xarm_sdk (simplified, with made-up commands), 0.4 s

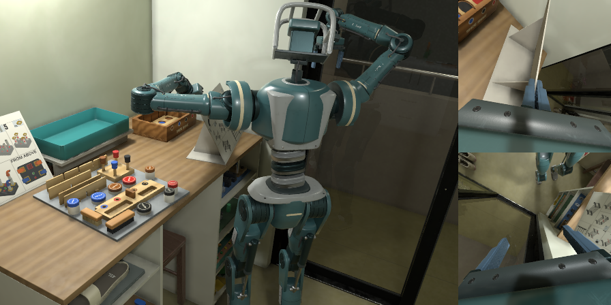R 319 -267 472, 0 0 -100, 0 100 0, 110. L 438 257 258, 42 -63 -65, -40 -77 50, 3. Base. Camera -1299 623 869, 87 -26 -43, -25 -97 7
right.set_servo_cartesian([318.7, -267.4, 471.6, 179.9, 0.0, 180.0])
right.set_gripper_position(850)
left.set_servo_cartesian([438.0, 256.9, 258.5, 142.5, -35.3, -3.2])
left.set_gripper_position(21)
base.move(0.0, 0.0, 0.0)

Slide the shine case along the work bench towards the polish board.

right.set_servo_cartesian([318.6, -267.5, 471.6, 179.9, 0.1, 180.0])
left.set_servo_cartesian([437.4, 256.4, 258.3, 142.4, -35.4, -3.2])
left.set_gripper_position(222)
base.move(-0.3, 0.1, 0.0)
